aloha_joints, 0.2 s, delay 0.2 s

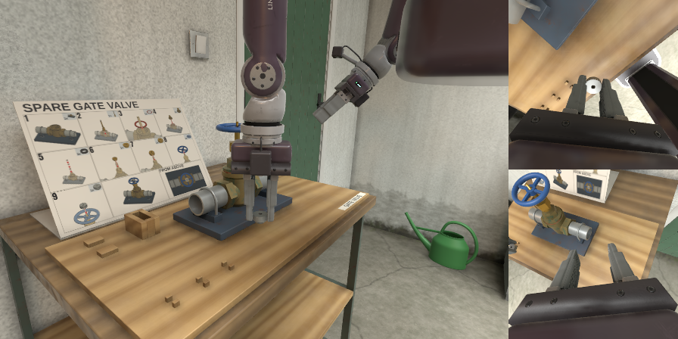R joints 26 -12 89 91 111 40 15, 392 -204 235, 60 37 -71, 53 -85 1, 48. L joints -15 34 57 88 51 0 90, 334 115 93, 0 0 -100, -81 -58 0, 25. Torso joints 872. Base. Camera 46 492 297, 60 -75 -26, -78 -63 2
[-0.262, 0.598, 1.001, 1.541, 0.887, 0.000, 1.564, 0.26, 0.455, -0.208, 1.556, 1.587, 1.934, 0.690, 0.265, 0.51, 0.872, 0.000, 0.000, 0.000]

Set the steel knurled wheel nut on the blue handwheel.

[-0.290, 0.871, 0.034, 2.229, 0.900, 0.003, 1.580, 0.13, 0.455, -0.190, 1.577, 1.559, 1.947, 0.694, 0.249, 0.51, 0.878, 0.000, 0.000, 0.000]
